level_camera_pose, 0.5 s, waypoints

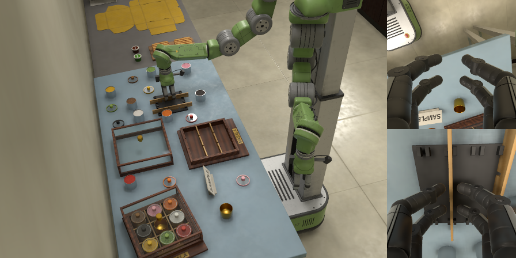R -215 1367 1639, 0 100 1, 25 1 -97, 16, tips 19 -16 146, 18 16 147, -18 16 147, -18 -16 147. L 301 1233 959, 0 100 0, -12 0 -99, 27, tips 18 22 147, 18 -21 147, -18 -21 147, -18 21 147. Base. Camera 1408, -5 70 71, 100 7 0
R446842660500600501525501403016t500500500i500500500m500500500r500500500 L575808490500600500488500401027t500500500i500500500m500500500r500500500 B500500500

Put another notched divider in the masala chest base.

R446844660500600501525501403000t500508501i500489500m500491500r500509500 Lt500500501r500501500
